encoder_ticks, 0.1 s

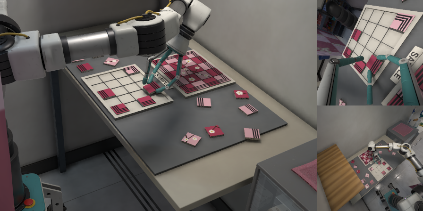R joints 107 8 -102 67 126 -107 48, 560 -16 47, -58 -12 -81, 79 16 -59, 50, tips 0 -29 199, 28 15 199, -29 15 199. Torso joints 215. Base. Camera 88 -1282 922, 30 76 -58, 94 -33 6
3261,2140,884,2808,3485,829,2595,50,0,-29,199,28,15,199,-29,15,199,215,0,0,2048

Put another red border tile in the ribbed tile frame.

3254,2141,883,2813,3480,836,2596,35,0,-30,199,24,14,198,-24,14,198,215,0,0,2048
